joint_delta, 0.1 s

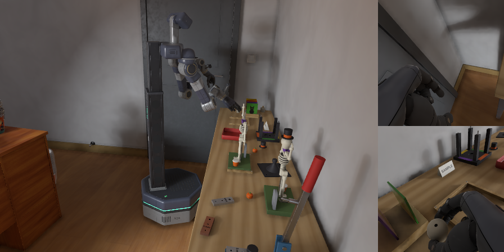R joints -15 34 -51 71 -29 -103 153, 537 -13 62, 69 7 -72, 10 -99 0, 32, tips 15 22 124, 24 70 125, 6 69 125, -10 40 64, -21 39 58. L joints 35 25 -2 117 14 -109 4, 426 359 176, 1 -19 -98, -91 -42 7, 18, tips 14 -24 124, 15 -70 126, 6 -43 74, -10 -40 66, -21 -39 60. Torso joints 600. Base. Camera -284 -1842 648, 21 91 -35, 98 -22 1

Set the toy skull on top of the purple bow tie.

R574459477617471531389485t501511497i499493499m500494499r500500497l501500497 L500500500500500499500501t500500500i499500500m500500500r500500500l500500500 B500500500
